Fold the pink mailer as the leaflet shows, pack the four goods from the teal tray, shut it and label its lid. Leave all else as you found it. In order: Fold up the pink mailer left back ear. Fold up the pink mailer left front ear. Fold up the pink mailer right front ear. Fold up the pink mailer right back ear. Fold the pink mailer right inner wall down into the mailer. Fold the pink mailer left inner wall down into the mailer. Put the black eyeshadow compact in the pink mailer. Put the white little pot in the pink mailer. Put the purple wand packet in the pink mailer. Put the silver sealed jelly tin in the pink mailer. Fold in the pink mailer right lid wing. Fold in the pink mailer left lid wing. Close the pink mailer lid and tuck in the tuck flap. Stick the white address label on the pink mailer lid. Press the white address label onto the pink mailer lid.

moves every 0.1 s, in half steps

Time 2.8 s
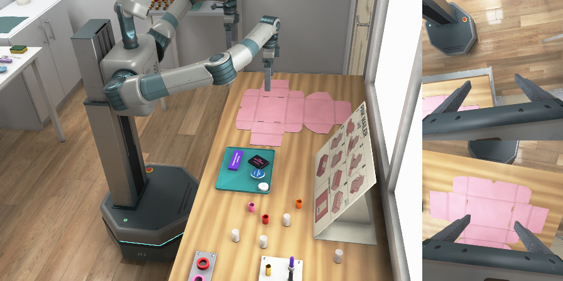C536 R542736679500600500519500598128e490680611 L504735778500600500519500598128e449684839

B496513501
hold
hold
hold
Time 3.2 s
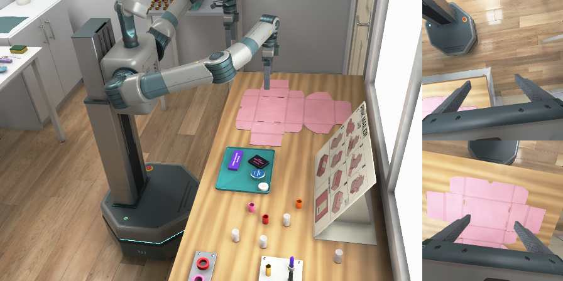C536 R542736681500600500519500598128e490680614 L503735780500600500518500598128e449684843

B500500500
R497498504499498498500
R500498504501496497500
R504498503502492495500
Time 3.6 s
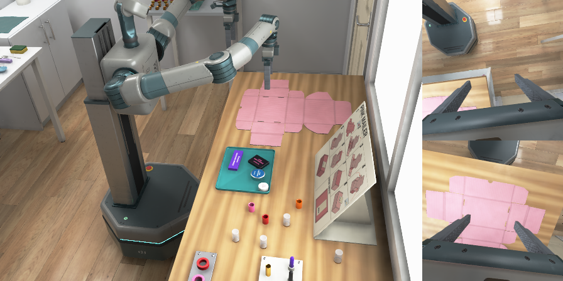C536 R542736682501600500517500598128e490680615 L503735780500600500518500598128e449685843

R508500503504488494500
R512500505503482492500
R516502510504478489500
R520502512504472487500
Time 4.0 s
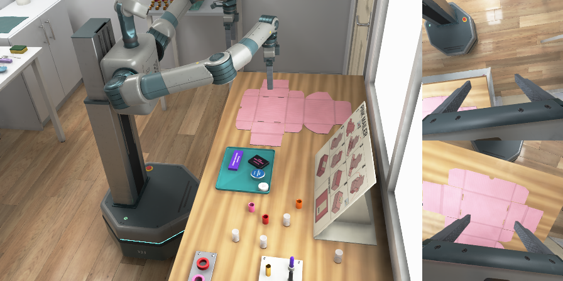C536 R545736683505600502508498600128e490681614 L503735780500600500518500598128e449685843

R523500515504468482500e501502497
R526500516503464480500e500502496
R530498519503458479500e498498496
R531496522503454476500e500502496
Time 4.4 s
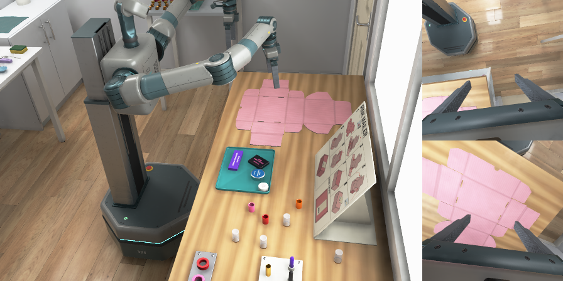C536 R549737686514599506487496599128e490681613 L503735780500600500518500598128e449684843

R535494525502450472500e499502494
R537492528501444470500e500508491
R538490530499440467500e500506491
R538486535497436463500e501510488
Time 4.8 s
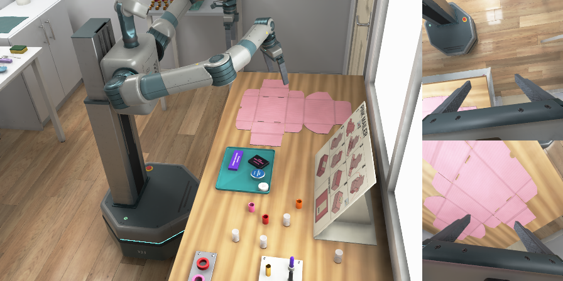C536 R555736690527595512458501591128e490681612 L503735780500600500518500598128e449684843

R536482540495434460500e499504489
R536478545493430456500e498504487
R533472548493426454500
R530468550488424450500
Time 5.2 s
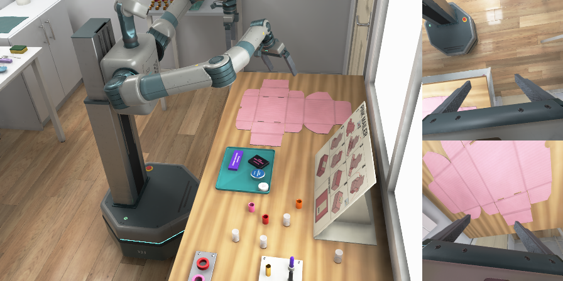C536 R561733697542588522429517568128e490681609 L503735780500600500518500598128e449685843

R525462554486422446500
R520458557484420443500
R513454561481418440500
R508450563478416435500e498506483
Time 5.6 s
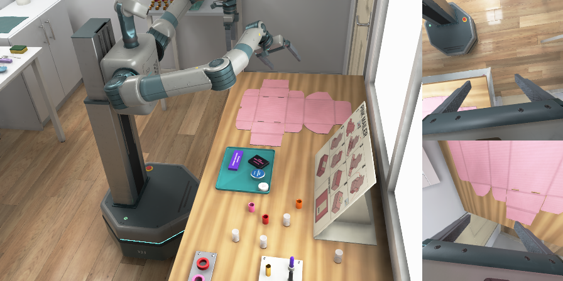C536 R565727707554576536416546530128e489683607 L503735780500600500518500598128e449685843

R500448570479414428500e500512482
R495456570488418423500e502546465
R493474557504432428500e505588453
R490492541518446437500e504624442
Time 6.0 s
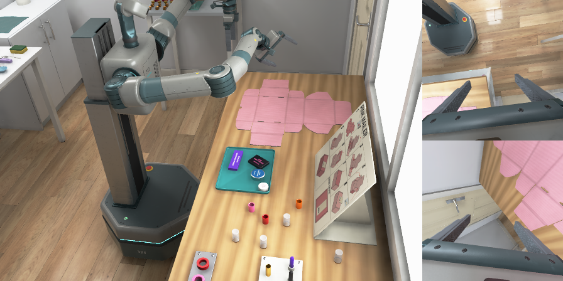C536 R565721717561555557436577494128e489688602 L503735780500600500518500598128e449685843

R485500523528456445500e497646432
R478492505533462445500 Le502498499
R475474481534466438500
R472448463529468425500
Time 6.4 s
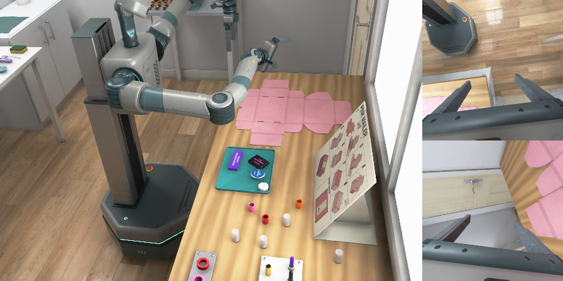C536 R562719718560525576464593497128e488710591 L503735780500600500518500598128e449684843

R471406456516468404500
R466370464498468382500
R453350479480468364500
R439356491469470354500
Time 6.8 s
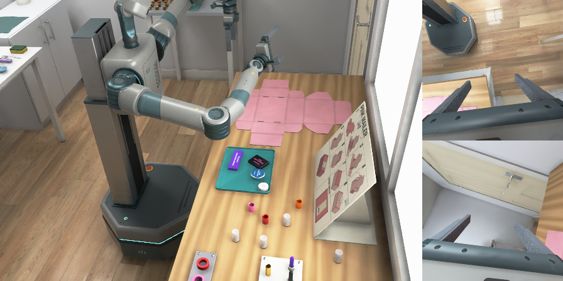C536 R557700713549491586527596494128e483719581 L503735780500600500518500598128e448685843

R423378494461470352500
R412412495457470354500
R406446492454470360500
R407480489449470364500e493454486 Le504498498
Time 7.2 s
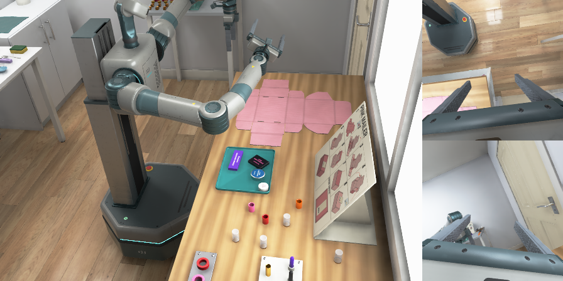C536 R544686712523484596588545486128e482711578 L503735780500600500518500598128e449685843

R413508484447468370500e494456488
R426534473445468378500 Le502498499
R440556461444466385500
R454572449441466393500
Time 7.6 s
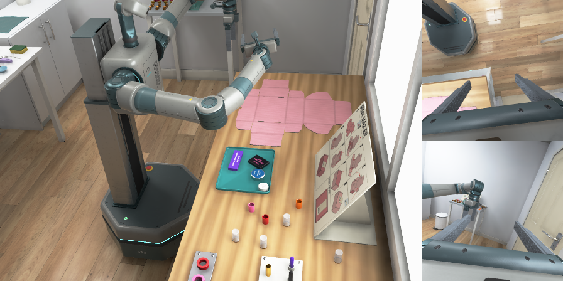C536 R533692708502505600597477500128e481704575 L503735780500600500518500598128e448684843

R469578439440466400500
R483584428440466409500e492458493
R496586417440468418500e492464493
R507582407442468426500e492468493
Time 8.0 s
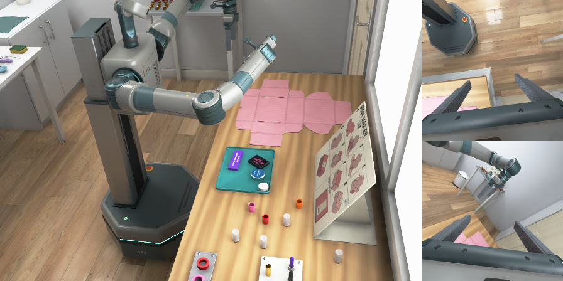C536 R530705698495537593573438529128e479697573 L503735780500600500518500598128e448685843

R515576401441470433500e489466492
R519566396443472441500e490466494
R523558394445474449500e491468496
R527548394448478455500e490472494
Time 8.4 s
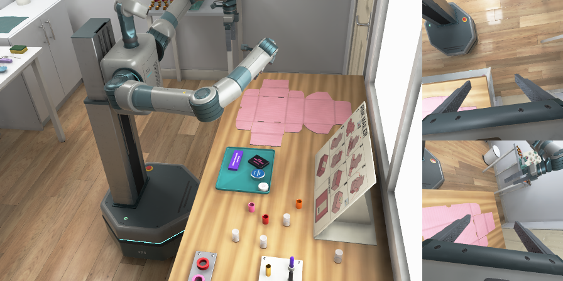C536 R534715682498564576544432558128e477692571 L503735780500600500518500598128e448685843

R528540396451480462500e491472496
R526532401457482468500e495478498
R524524410460484473500e496480500
R519518418464486478500e495484498
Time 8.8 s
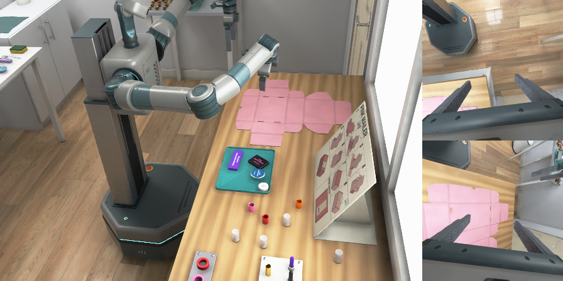C536 R538721667504580560526442577128e475688570 L503735780500600500518500598128e448685843

R516512429470490481500e497488499
R512508440475492486500
R510504453481494489500
R507502465486496494500
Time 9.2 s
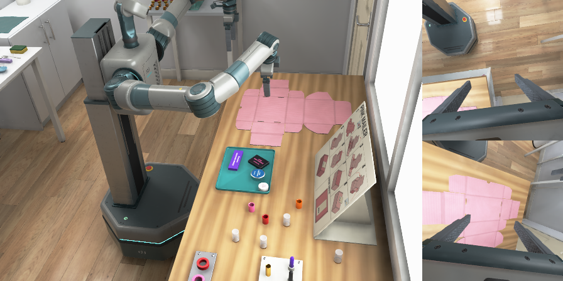C536 R541722658508587549518451585128e474686569 L503735780500600500518500598128e448685843

R504500478491496496500
hold
hold
R496498497
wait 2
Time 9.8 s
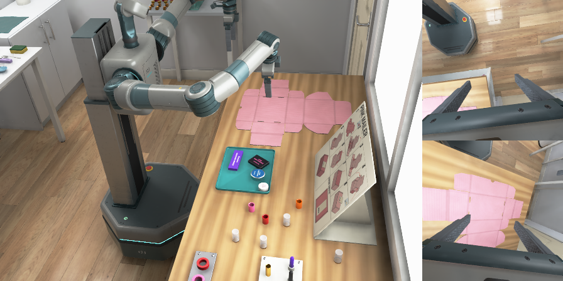C536 R541723656509588546516453587128e474685569 L503735780500600500518500598128e448685843

hold
hold
hold
R496498497
R495496498
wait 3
R500508509500502500460 L531500464500500500460e540476477
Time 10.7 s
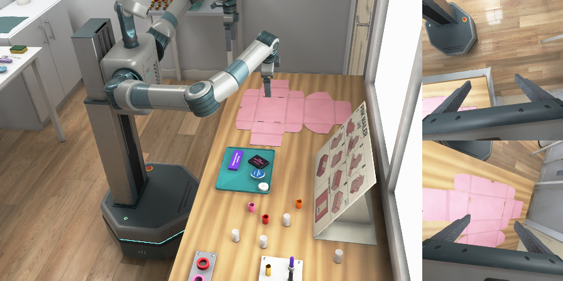C536 R541722656509588546516453587128e474685569 L503735780500600500518500598128e448685843

R503518519500502500460 L563500430498500501460
R505528527500500500460 L592502399496500500460
R506532530500500500500 L604504387496500500460
R505532531 L605504384496500500460
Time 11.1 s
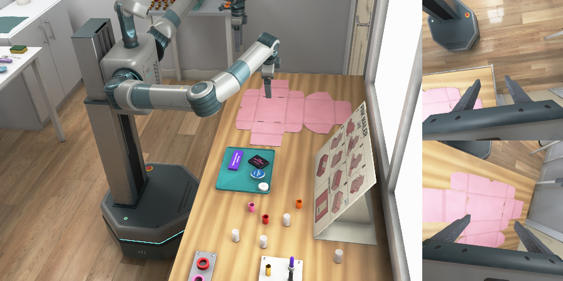C536 R542726659509588546517453587118e476686571 L515735768499600499518501598056e461676834

R501530533500500500460 L605504384495500498484e609440396
R502530530500500500460 L607504383e606450390
R503534528500500500460 L608502382495500498500e601458386
R504536525500500500481 L608502382e599472382
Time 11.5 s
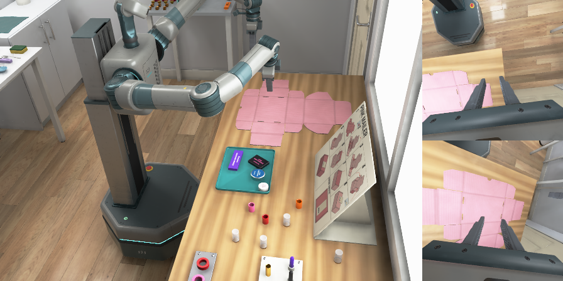C536 R542731664509589546517453587048e478689574 L532736751498600497518503598040e478667818

R503538523 L608502382495500498500e595482378
R502538521 L607504383e591492375
R499538521 L607504383495500498500e587500371
R500540518 L607502383e582508366
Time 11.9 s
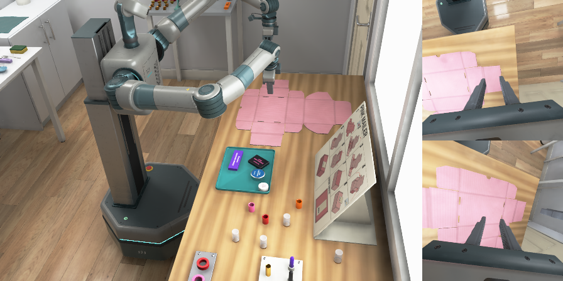C536 R543737668508589546517454587040e480692576 L549737733498600495518505598040e492664799

R499542516 L607504383495502498500e578516362
R500542513 L607516388e574530359
R500542513 L603536398495500498500e568544365
R501542515 L588570422496500497500e560560389
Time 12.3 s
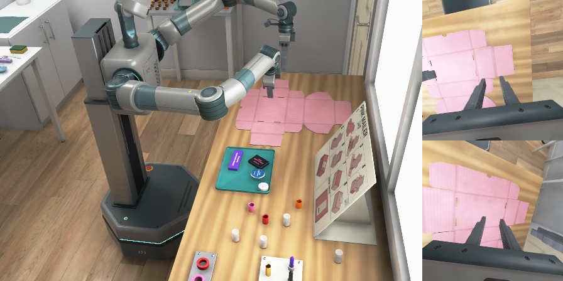C536 R544744670508588546517453587040e481695577 L566740715497600493519508598040e504668777

R501540515 L571596450e549570419
R499528512 L545582475
L523550493
L508518498
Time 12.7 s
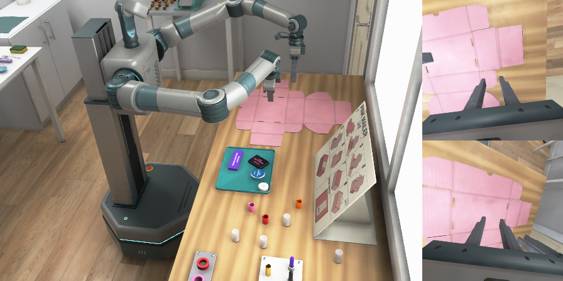C536 R544750672508588546517453587040e482698578 L575752709498600492519508598040e510676768

hold
R497498499
hold
hold
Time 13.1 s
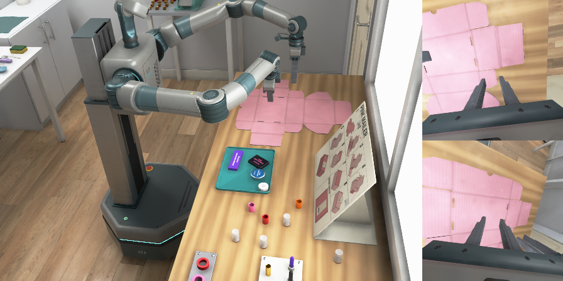C536 R544750672509588546517453587040e482698578 L575753709498600492519508598040e510676768

hold
L496496500
L496494500
hold
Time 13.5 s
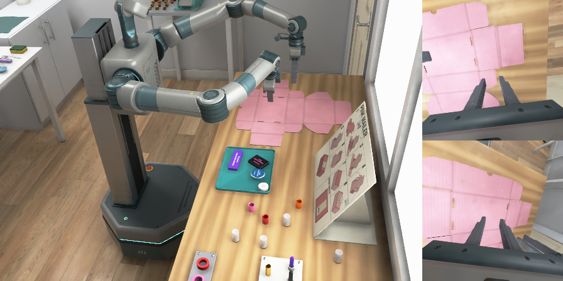C536 R544750672508588546517453587040e482698578 L575753709498600492519508598040e510676768

hold
hold
R498526492 L496522493
R497554486500502500500 L497546486
R497576486 L497568486
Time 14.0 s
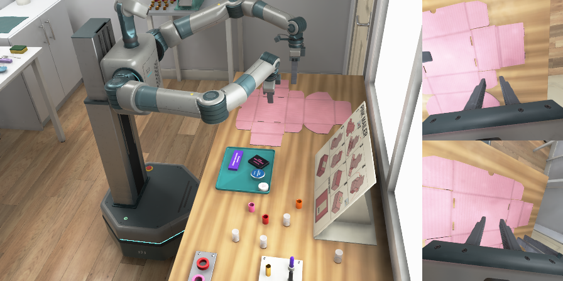C536 R544753672509589546517454587040e482700577 L575755708499600492519509598040e510678768

R498580492 L499574489
R495576498 L496564493
R491566500 L496550496e508526489
R491546500 L496530497
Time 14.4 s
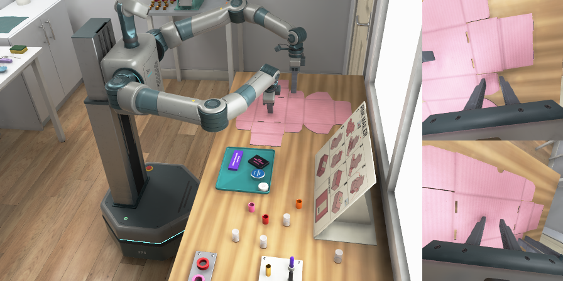C536 R544765671509588546518453587040e481707576 L575766707498600492519508598040e512683767

hold
hold
R494530501501500502500
L500502500
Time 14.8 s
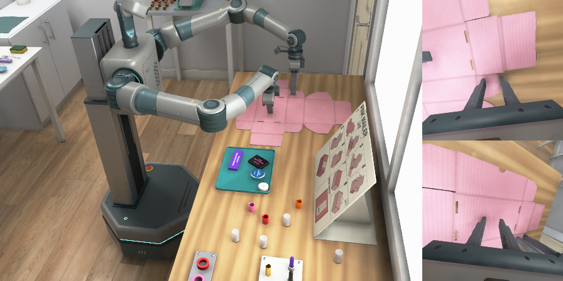C536 R544765671510588546517453587037e481707576 L575768706499600492519508598040e512684766

hold
hold
L497500486
L495500473
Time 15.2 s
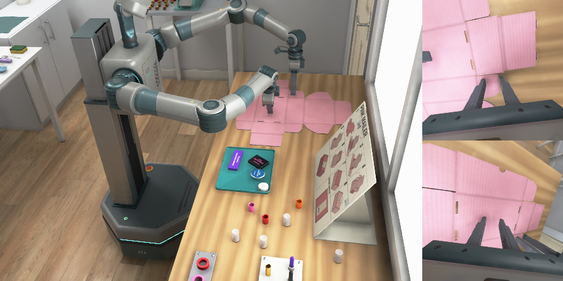C536 R544765671511588546517453587037e481707575 L575768706499600492519508598040e512684766

L494498471
L494494476
L495486478
L494474479
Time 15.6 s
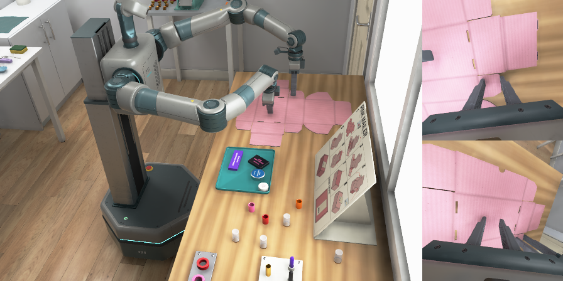C536 R544765670510589545517454587038e481707575 L575767705499600493519507598043e512683764

L493464477490502503500
L492456475484502504506
L491448464474500506500
L489442452465500506500
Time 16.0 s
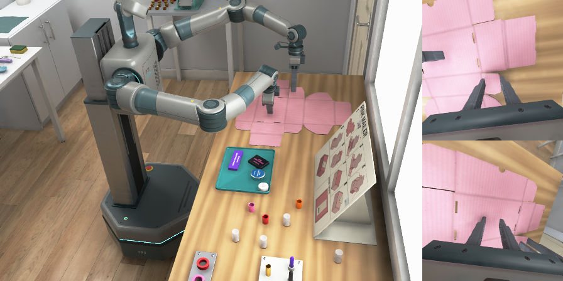C536 R544765670510589545517454587038e481707575 L574760703498599487519513597043e512682765

L485446431463500507500e497504515
L480458412465500506500
L477486397478500505500
L477522393492500502500
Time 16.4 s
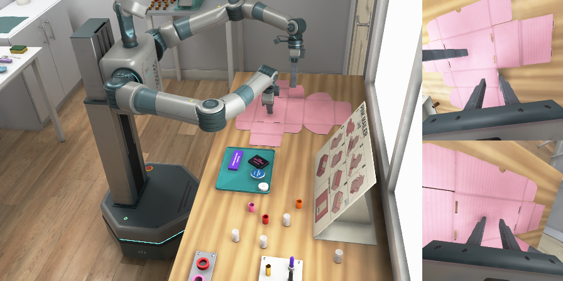C536 R544765670511589545517454587038e481707575 L572751691496596473518527594039e511680766

L481562409503502501510
L487592435511500499500e517530436
L494604471515500499494
L498568483510500497500
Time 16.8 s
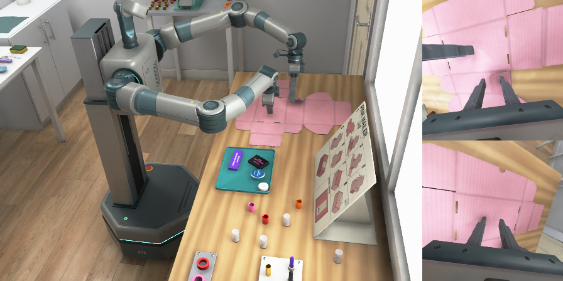C536 R544765670510588546517453586038e481707575 L570763681495598479519522596040e514684756

L496530493507500496500
L497510499
L499474507
L501436515
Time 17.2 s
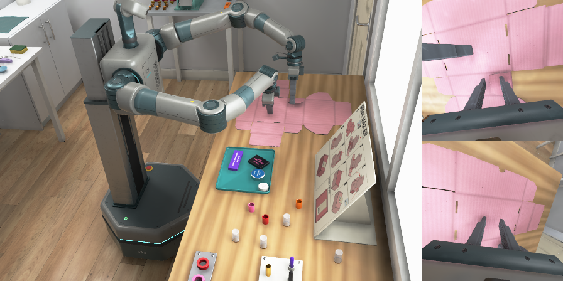C536 R544765670510588546517453587038e481707575 L570764681497598481519519596040e514684754

L504404529504500500500e487452505
L500392545506500499500e482440514
L474420563508500498500
L441456577510500497500
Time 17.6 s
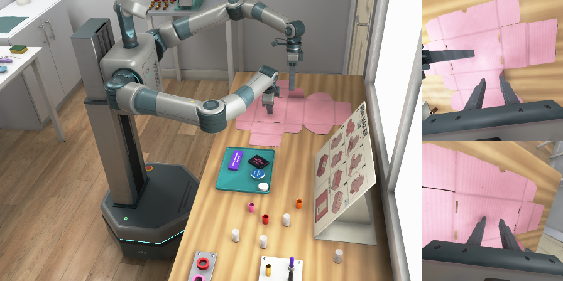C536 R544765670510588546517453587038e481707575 L568749688498599484519516597040e511676758

L414488586509500500500
L402504590509500500500e462466607
L398512590507500501500e458470607
L394516587507500501500
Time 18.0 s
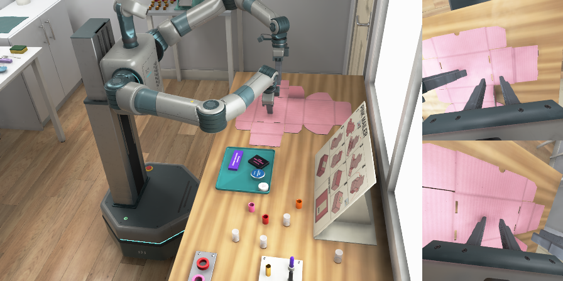C536 R544765670510588546517453587038e481707575 L553749702499599489519511598040e505669775

L391524582
L389534572505500502500
L388546561e464502579
L392556548e470506565
